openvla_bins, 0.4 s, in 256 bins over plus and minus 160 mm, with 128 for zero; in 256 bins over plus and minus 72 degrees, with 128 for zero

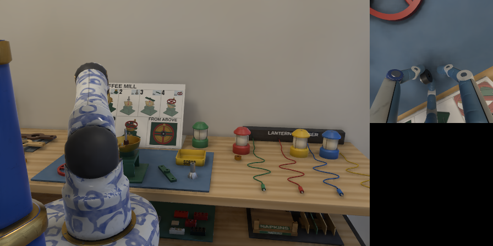R -343 104 1315, -4 96 28, -28 -28 92, 29, tips 0 -24 147, 19 11 147, -19 12 147. Base. Camera 503, 0 -96 -28

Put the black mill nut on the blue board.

129 117 122 136 117 163 46 128 126 128 125 126 128 126 129 128 128 128 128
